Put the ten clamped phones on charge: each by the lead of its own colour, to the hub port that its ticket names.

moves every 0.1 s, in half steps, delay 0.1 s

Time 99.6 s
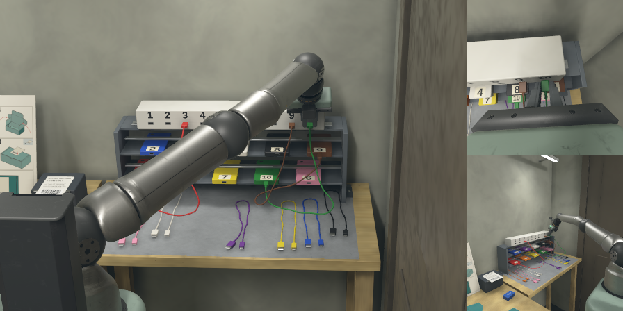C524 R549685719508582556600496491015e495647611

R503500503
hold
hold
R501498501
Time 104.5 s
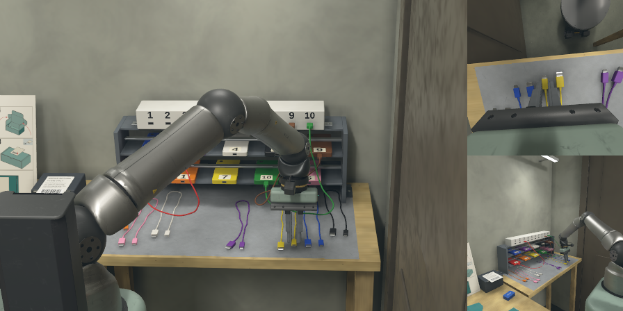C524 R534737659498598478401501510011e493634607

R493414507499486501500e487454482
R485402513500472500500
R479394519500454500500
R470392527499440501500
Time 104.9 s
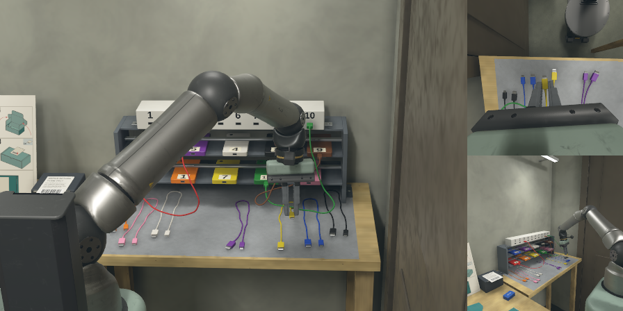C524 R532717661502598478400501494011e490623604

R466390531499432501500e467446484
R464392532500428500500e470448479
R464400532500426500500
R463412533500424500500
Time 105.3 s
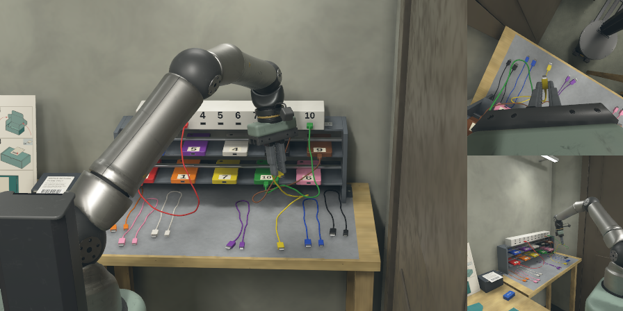C524 R524693668513597482417500444011e483611600

R460440539500416500500
R458468540500410500500e489478485
R455488543499406501500e498488486
R452496543500402500500e501490486
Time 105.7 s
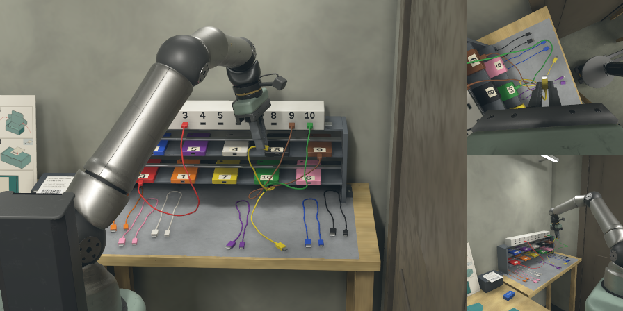C524 R515682677521597493469500405011e477603597

R451504544500402500500e506496486
R455512543500404500500e516504491
R457536542500408500500e524516497
R458560537501412501500
